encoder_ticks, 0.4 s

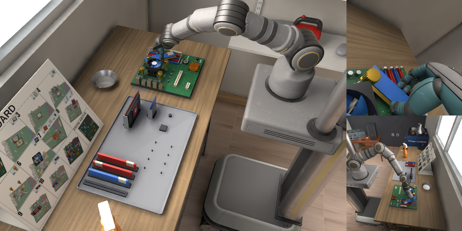R joints -24 60 -40 92 -5 15 67, 574 -135 37, 3 -4 -100, 57 -82 5, 24, tips 13 21 104, 20 57 105, 6 58 104. Torso joints 583. Base. Camera 205 906 926, 18 -63 -76, -95 -31 3
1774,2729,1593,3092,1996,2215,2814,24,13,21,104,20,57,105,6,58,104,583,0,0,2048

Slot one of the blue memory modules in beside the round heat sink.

1778,2720,1593,3089,1993,2220,2807,4,14,29,103,20,51,104,5,53,103,583,0,0,2048
